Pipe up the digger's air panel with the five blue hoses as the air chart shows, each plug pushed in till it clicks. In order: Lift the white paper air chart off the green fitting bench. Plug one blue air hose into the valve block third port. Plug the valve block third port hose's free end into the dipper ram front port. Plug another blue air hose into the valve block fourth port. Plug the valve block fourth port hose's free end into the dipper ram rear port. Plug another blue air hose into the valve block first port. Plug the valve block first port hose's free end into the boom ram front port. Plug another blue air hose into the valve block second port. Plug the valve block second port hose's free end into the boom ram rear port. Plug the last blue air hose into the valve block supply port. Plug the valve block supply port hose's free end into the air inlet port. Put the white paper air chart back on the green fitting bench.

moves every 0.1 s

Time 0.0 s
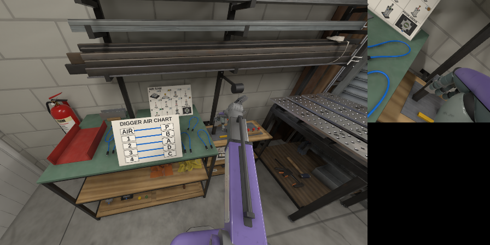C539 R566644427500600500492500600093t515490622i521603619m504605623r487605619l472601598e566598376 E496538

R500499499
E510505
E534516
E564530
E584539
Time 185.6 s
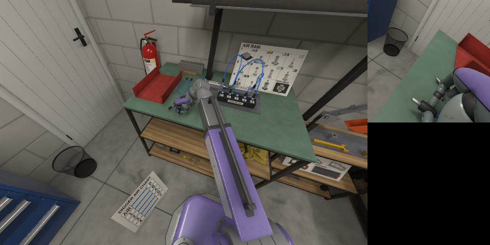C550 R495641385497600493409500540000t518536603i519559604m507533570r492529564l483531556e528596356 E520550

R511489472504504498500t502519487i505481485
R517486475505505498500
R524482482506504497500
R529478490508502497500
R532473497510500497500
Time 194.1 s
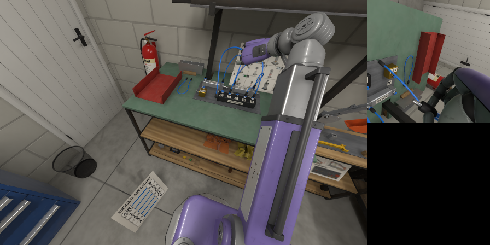C550 R570562386526550583405528513000t517536603i519559605m507533570r493529564l483531556e577542325 E520550

R508535502501500501500
R508542504502499501500t502508495
R508546507504498502500t502510494i503487491
R508548510507497503500t502512493i503485490
R509551513511496505500t502514491i504483488
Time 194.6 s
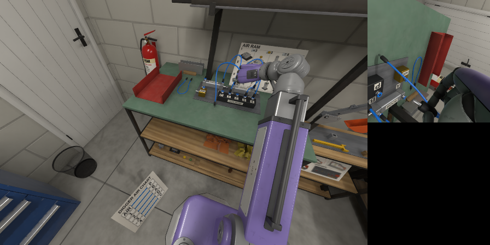C550 R574585390522545586404524512000t517536603i519559604m507533570r493529564l483531556e581565325 E520550

R511553515514497506500t502516490i504482487
R514549517514500506500t503518488i504481485
R516543519514503506500
R517534523513506506500
R518525529511509506500t503519487
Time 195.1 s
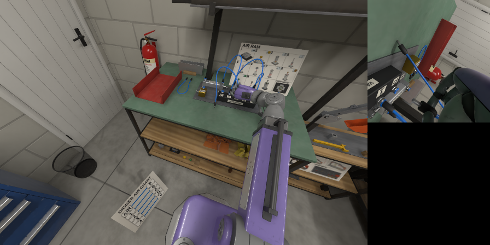C550 R581609401520524595402509518000t517536604i519558604m507533570r493529564l483531556e588597327 E520550

R518519533508511505500
R517516534506512503500
R515512531504511502500
R513509526503510502500
R510507519502508501500
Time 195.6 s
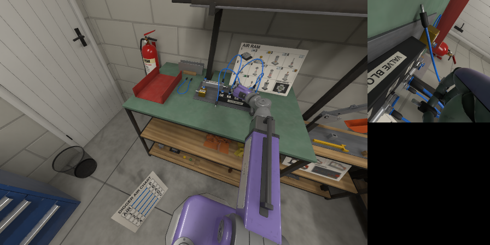C550 R591618418537516591407500538000t517537604i519558604m507533570r493529564l483531556e589609339 E520550

R507503512501505500500
R503500506t503518487i504482486
R501499502500501500500t502514490i503485490l501500500
Rt502509494i502490494m500499499r499500498l500500499
Rt502508495i502491495m500500499
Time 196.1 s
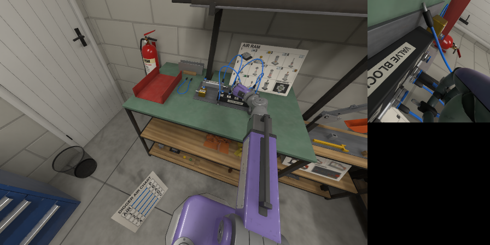C550 R593619421542516590409500542000t518537604i519558604m507532570r492529563l483531556e588610342 E520550

Rr499500499l500500501
Ri501490494
hold
hold
hold
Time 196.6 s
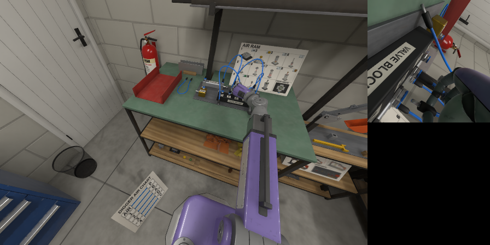C550 R593619421542516590409500542000t518536604i521559605m507532569r492529563l482531556e588610342 E520550

hold
hold
hold
hold
hold
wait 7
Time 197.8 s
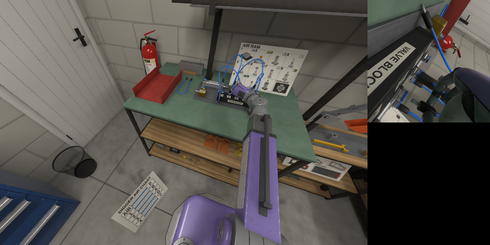C550 R593619421542516590409500542000t518536604i521559605m507532569r492529563l482531556e588610342 E520550

hold
hold
hold
hold
hold
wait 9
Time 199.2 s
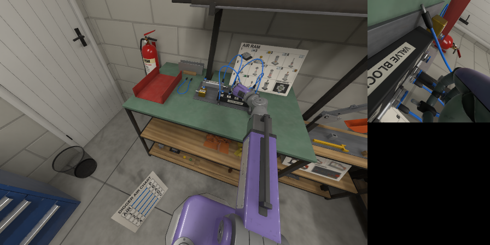C550 R593619421542516590409500542000t518536604i521559605m507532569r492529563l482531556e588610342 E520550

Rt502509494m500500501
hold
hold
hold
hold
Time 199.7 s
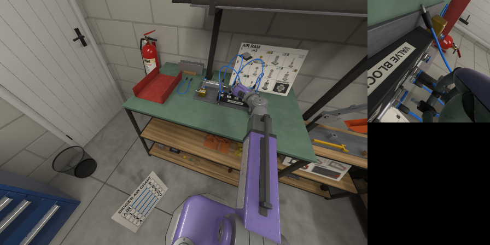C550 R593619421542516590409500542000t519536604i521559605m507532570r492529563l482531556e588610342 E520550

hold
hold
hold
hold
hold
hold
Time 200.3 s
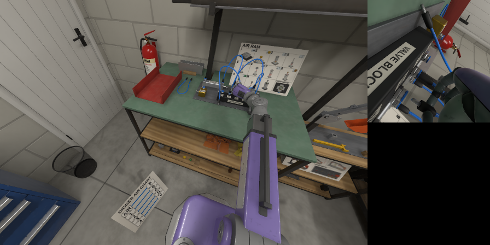C550 R593619421542516590409500542000t519536604i521559605m507532570r492529563l482531556e588610342 E520550

R502501499503500503500
R503503500506500505500
R503505500506500504500
R502506500505500503500
R501506499
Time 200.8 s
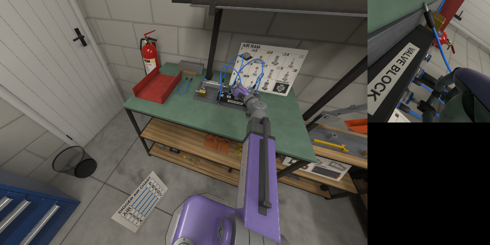C550 R593622422541511591409492542000t519536604i521559605m507532570r492529563l482531556e590615342 E520550

R501505499
hold
Rt503511493i501488493
Rt503513492i501486491
Rt503515490i500484489
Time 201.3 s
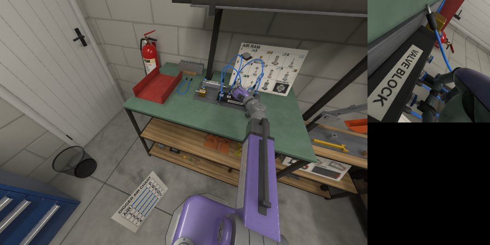C550 R593623422541511591410491542000t519536604i523559605m507532570r492529563l482531556e590617342 E520550

Rt503517489i500482487
Rt504518487
Rt504519486i504482487
hold
hold
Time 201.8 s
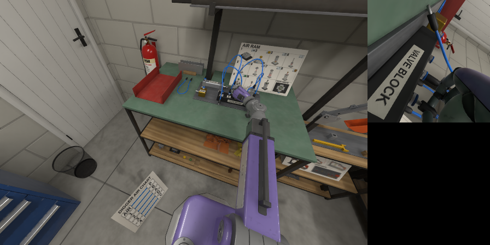C550 R594623422541511591409491542000t519536604i519558604m507532570r492529563l482531556e590617342 E520550

R499501498
R499503497
R500505498
R500505499
R501506499
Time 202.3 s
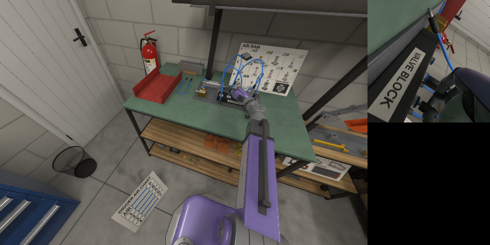C550 R593624421541511591409491542000t518537604i519558604m507532570r492529563l482531556e590618341 E520550

R501507500
R501508500
R501508500
R501506500
R500507500t503518487i505481484
